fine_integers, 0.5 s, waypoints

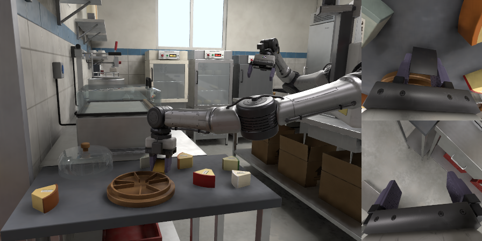R 375 -273 1206, 20 54 -82, 98 -17 12, 94. L 683 281 907, 0 7 -100, -100 -1 0, 40. Base. Camera 376 1124 1249, 27 -94 -20, -96 -27 1
37467,-27291,120622,-20710,-18059,-7576,9400,68285,28063,90727,-21943,21773,823,3969,0,0,0

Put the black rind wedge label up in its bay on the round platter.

37496,-27271,120627,-20710,-18059,-7580,9400,66266,29753,95228,-24569,18819,888,3571,5,-4,1
